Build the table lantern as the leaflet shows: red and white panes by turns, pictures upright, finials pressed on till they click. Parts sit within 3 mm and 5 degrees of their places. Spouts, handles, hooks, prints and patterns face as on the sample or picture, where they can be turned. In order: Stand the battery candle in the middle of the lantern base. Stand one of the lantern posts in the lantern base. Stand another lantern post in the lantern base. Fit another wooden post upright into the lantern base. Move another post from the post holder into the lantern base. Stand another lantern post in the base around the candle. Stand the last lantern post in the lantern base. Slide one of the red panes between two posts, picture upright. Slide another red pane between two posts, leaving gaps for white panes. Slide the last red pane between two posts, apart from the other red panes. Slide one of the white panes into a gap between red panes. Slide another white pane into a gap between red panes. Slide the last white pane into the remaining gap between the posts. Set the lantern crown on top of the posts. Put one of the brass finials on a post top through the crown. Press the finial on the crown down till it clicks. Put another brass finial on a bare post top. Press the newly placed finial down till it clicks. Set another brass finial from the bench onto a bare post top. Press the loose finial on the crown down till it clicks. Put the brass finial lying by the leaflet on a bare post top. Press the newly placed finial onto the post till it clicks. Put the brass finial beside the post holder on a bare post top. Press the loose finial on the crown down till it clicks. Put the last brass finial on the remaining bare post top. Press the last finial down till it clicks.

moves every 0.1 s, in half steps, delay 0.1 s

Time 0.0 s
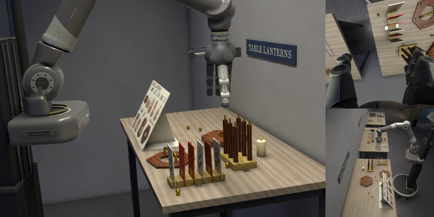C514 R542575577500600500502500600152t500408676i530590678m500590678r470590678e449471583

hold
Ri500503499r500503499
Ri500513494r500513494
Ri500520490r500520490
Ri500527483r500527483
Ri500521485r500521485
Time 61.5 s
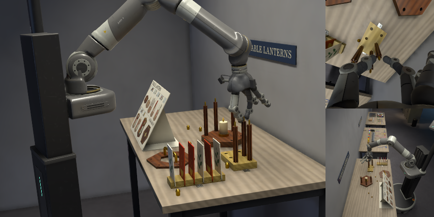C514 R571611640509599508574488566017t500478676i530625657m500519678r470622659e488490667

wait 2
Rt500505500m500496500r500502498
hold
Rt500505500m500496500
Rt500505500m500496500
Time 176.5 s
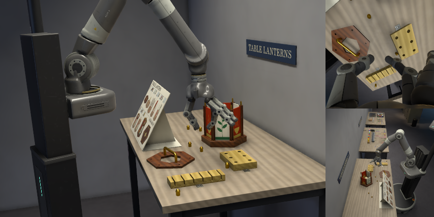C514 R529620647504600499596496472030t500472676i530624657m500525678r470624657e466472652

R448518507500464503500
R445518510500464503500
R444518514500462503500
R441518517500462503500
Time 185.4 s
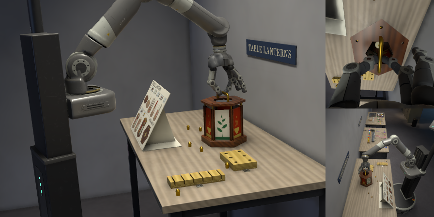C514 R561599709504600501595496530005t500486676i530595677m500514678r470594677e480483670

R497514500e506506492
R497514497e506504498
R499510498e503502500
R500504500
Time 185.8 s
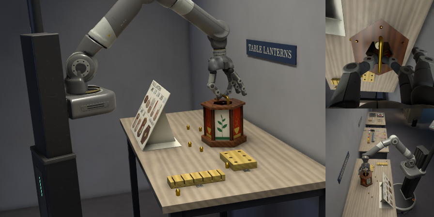C514 R560602709504600501595496530005t500486676i530595677m500514678r470594677e481484670

hold
R500502500
hold
R500498500
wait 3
R500500500t500515493m500475487
Rt500506498m500489496
Rt500499500m500501500
Rt500498500m500502500
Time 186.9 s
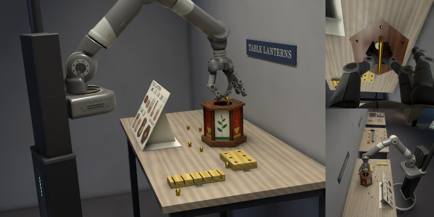C514 R560602709504600501595496530008t500484676i530595677m500516678r470594677e481484670

Rt500497500m500503500
Rt500496500m500503500
Rt500489500i500512493m500509500r500513494
Rt500491500i500517491m500507500r500517491
Ri500517490r500521487
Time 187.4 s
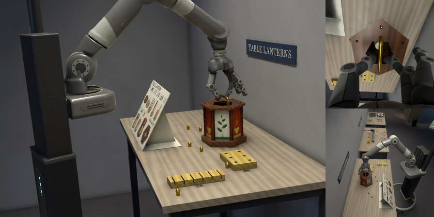C514 R560602709504600501595496530024t500476676i530605671m500523678r470605672e481484670

Ri500515490r500517487
Ri500511491r500513490
R500494500i500512490r500508494
R500484500
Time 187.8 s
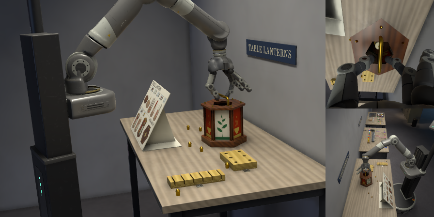C514 R560602709504600501595496530028t500473676i530620661m500525678r470623658e481484670

R498468501r500501499
R497456505i500502498
R488462523r500502498
R476478546r500503497
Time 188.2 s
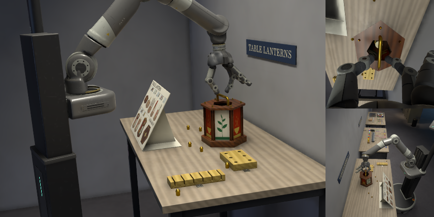C514 R559594711504600501595496530028t500473676i530623659m500525678r470622659e478481670

R469498568i500503498
R462514582500498503500
R459526588i500502498
R462530588500500503500
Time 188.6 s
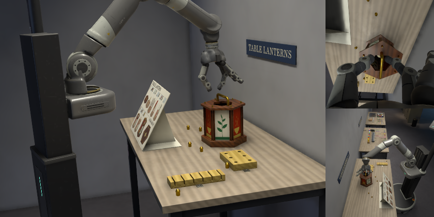C514 R551596728503600501595497530028t500473676i530625657m500525678r470622659e477482678

R461538586
R462546582498500501500
R466560574
R471572564501500502500
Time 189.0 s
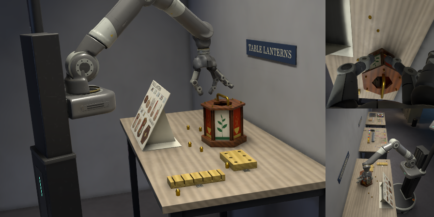C514 R543607746501600499595499530028t500473676i530625656m500525678r470622659e479488689

R478584551e526544533
R483590538e529548531
R486596527
R490596519500500500500
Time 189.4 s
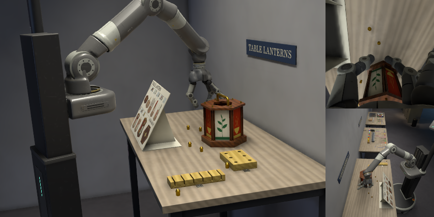C514 R539626756500600500595500530028t500473676i530625656m500525678r470622659e485499697

R493588511
R498576504
R500552500
R500532500
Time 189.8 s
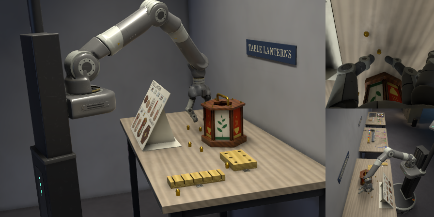C514 R538643757500600499595501530028t500473676i530625656m500525678r470622659e489509702

R500514500
hold
hold
hold
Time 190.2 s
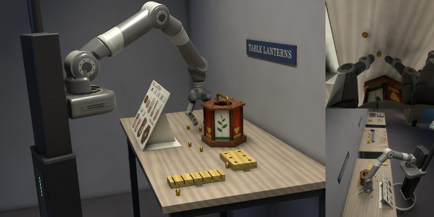C514 R538645757500600500595500530028t500473676i530625656m500525678r470622659e490509702

R500500500
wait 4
R500502500
hold
hold
hold
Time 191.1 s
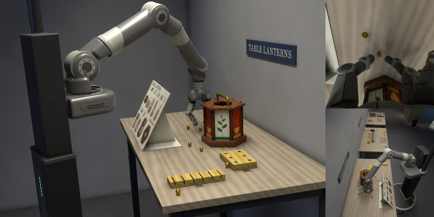C514 R538645757500600500595500530028t500473676i530625656m500525678r470622659e490510702

R500514500
R500528500
R500532500
R500528500
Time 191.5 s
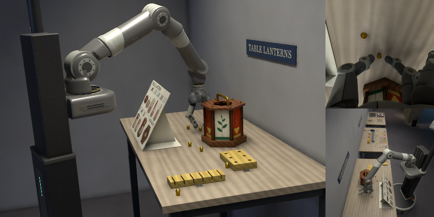C514 R538650757500600499595500530028t500473676i530625656m500525678r470622659e491513703

R500516500
hold
R500500500
hold
Rt500505500m500495500r500502498
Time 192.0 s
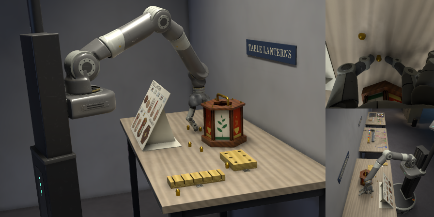C514 R538652757500600500595500530028t500473676i530625656m500525678r470622659e491514704

Rm500494500
Rt500505500
Rt500505500m500494500r500503497
Rt500505500m500494500
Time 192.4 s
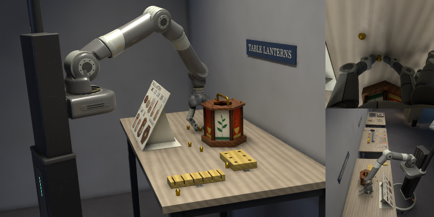C514 R538652757500600500595500530016t500479676i530625656m500518678r470621660e491514704

Rt500505500m500494500
Rt500502499i500499501m500497498
Rt500505498i500496504m500491496r500502498
Rt500508496i500493506m500486494r500497502
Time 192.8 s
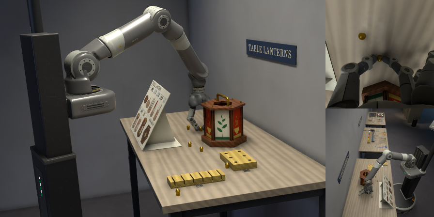C514 R538652757500600500595500530012t500480676i530624658m500516678r470620661e491514704

Rt500510496i500493506m500485494r500494505
R500498500t500510496i500492506r500493505
R500488500i500492506r500495503
R500474500i500492506r500496503
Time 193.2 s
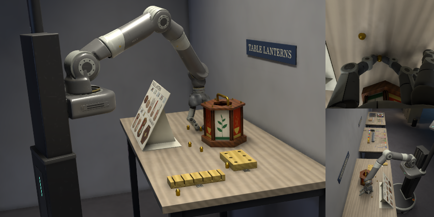C514 R538651757500600500595500530011t500481676i530614665m500515678r470611668e491514704

R500452497i500492505r500493504
R502432496i500492505
R505422490i500493504r500497502
R508418485i500493504r500495502e487454466
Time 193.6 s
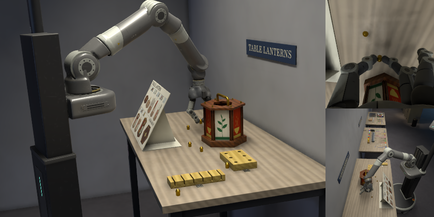C514 R539638756501600500595500530011t500481676i530605672m500515678r470605672e488505700

R513414478e486454462
R518414469i500495502r500497502
R522416461r500495502
R526416454i500497501r500496502
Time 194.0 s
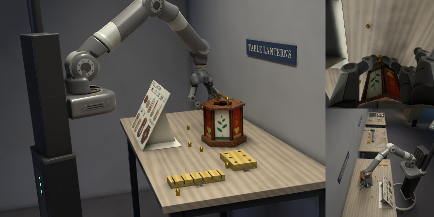C514 R542619750501600500595499530011t500481676i530598675m500515678r470600674e484494692

R533418443i500496501r500498501
R538422436r500498501
R538432436
R534446442
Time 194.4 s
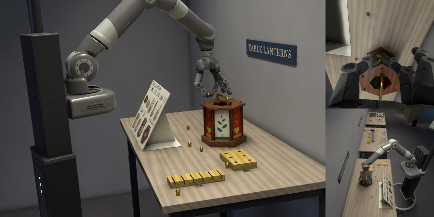C514 R550602737501600500595499530011t500481676i530594676m500515678r470596676e481487683

R526474454
R520498468
R510516484
R503522495
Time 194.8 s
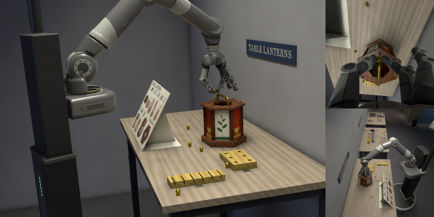C514 R555600729500600500595500530011t500481676i530594676m500515678r470595676e481486679

R500516500
hold
hold
hold
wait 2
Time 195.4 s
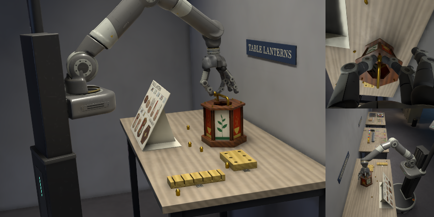C514 R555602729500600500595500530011t500481676i530594676m500515678r470595676e482487680

hold
R499508498t500516494i500503499m500477490r500502499
R499514498t500523490m500467483
R500518500t500523489i500502500m500467482r500501499
R500516500t500523489i500499501m500466482r500499500
R500518500
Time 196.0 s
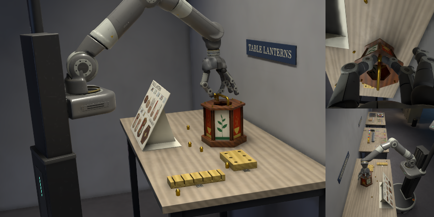C514 R554605729500600500595500530009t500482675i530597675m500514677r470596676e483488680

R499520498
R499518498
R499520498
R499514498
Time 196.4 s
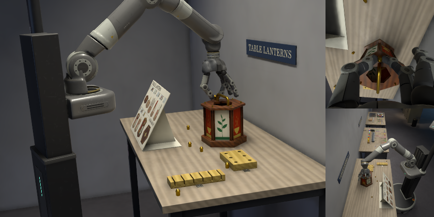C514 R554606729501600500595499530009t500483675i530595676m500515677r470595676e484489680

R499506498
R499506498
hold
hold
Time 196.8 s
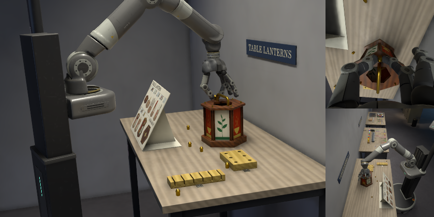C514 R554606729500600500595500530009t500483675i530595676m500515678r470595676e483489680

R500500500
hold
hold
hold
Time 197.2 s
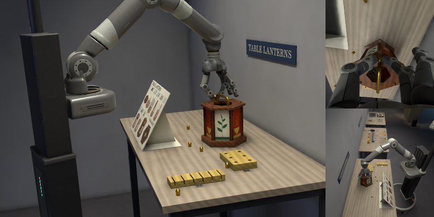C514 R554606729500600500595500530009t500483675i530595676m500515678r470595676e483489680

R500500500
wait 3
Rt500516493m500475488r500499500
Rt500505498m500492497r500499500
Rt500499500m500501500r500501500
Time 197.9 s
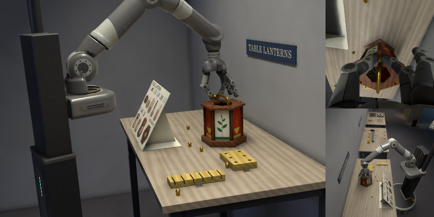C514 R554606729500600500595500530010t500482675i530595676m500516678r470594676e483489680

Rt500498500m500502500r500501500
Rt500497500m500502500
Rt500497500m500502500
Rt500497500
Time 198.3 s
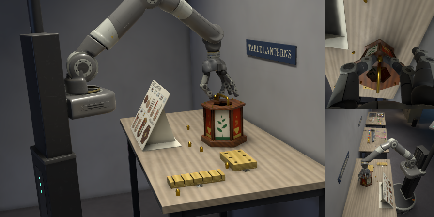C514 R554606729500600500595500530017t500479675i530595676m500519678r470596676e483489680

Rt500499500i500505497m500502500r500505497
Rt500499500i500516491r500516491
Ri500517490r500520488
R500498500t500498501i500516490m500501500r500519487
R500492500i500513490r500512491
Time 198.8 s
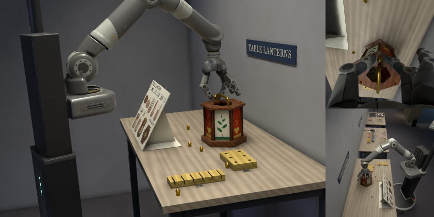C514 R554606729500600500595500530020t500478675i530610668m500521678r470612666e483489680

R500484497i500511492r500509493
R502476499i500508494
R504476502r500503497
R503486503i500501499
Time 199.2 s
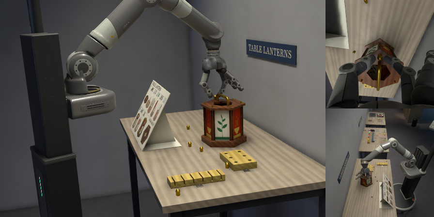C514 R555602729500600500595500530021t500476676i530624658m500521678r470623658e482487680

Rr500501499
hold
Ri500502498
Rt500506500i500502498m500494500
hold
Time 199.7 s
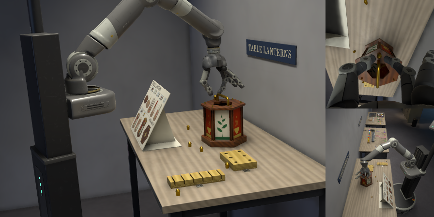C514 R555601729500600500595500530021t500476676i530623659m500521678r470625657e482487680

Rt500506500m500494500
Rt500506500m500494500
Rt500506500m500494500
Rt500506500m500494500
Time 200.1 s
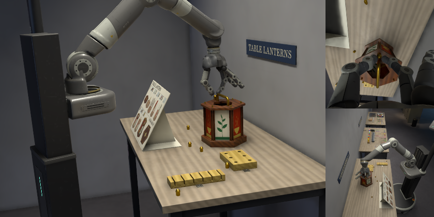C514 R555601729500600500595500530006t500484676i530622660m500513679r470624657e482487680

Rt500506500m500494500
Rt500503499m500495498
R500502500t500511495i500500499m500484492r500497503
R500512500t500512494i500493505m500482491r500493506
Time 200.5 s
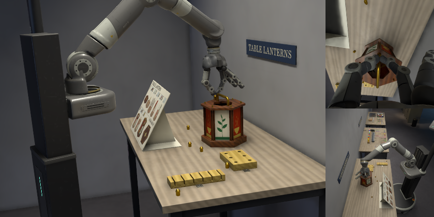C514 R555601729500600500595500530000t500489676i530622660m500508678r470624657e482487680

R499522498t500506498i500488509m500492497r500493506
R499530498t500501500i500494504m500498500r500492506
R497534497t500503499i500504497m500495498r500492506
R497520497i500510493
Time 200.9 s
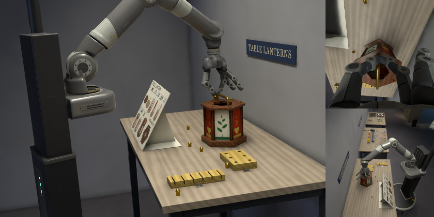C514 R555603729501600500595499530000t500492674i530606671m500508678r470616664e483488680

R497504497i500511492m500492497r500499501
R499492498i500508494m500491497r500502499
R499484498i500505496r500503498
R500486500
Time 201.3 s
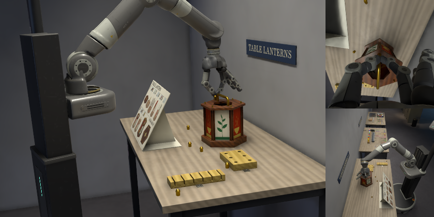C514 R555602729500600500595500530000t500491675i530617664m500509678r470614666e482487680

Rt500504499m500489496
R500500500t500505498m500488495
Rt500506498i500499500m500487494r500499501
R500502500t500507497i500499501m500486493r500498501
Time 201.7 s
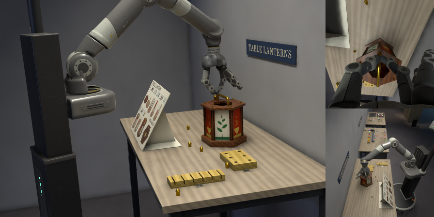C514 R555600729500600500595500530000t500491675i530619662m500509679r470615665e481487680

R500510500t500508497m500485493
R502522499i500501499m500484493r500498501
R500532500t500502499i500494504m500493497r500492505
R499536498t500503499i500497502m500491496r500493504
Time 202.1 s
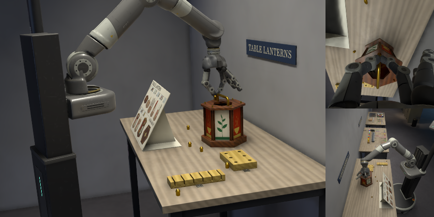C514 R555603729500600500595500530000t500491675i530616664m500509679r470612666e482488680

R497540497r500499501
R499534498r500505497
R497516497i500501499r500507496
R497498497i500502499r500505496
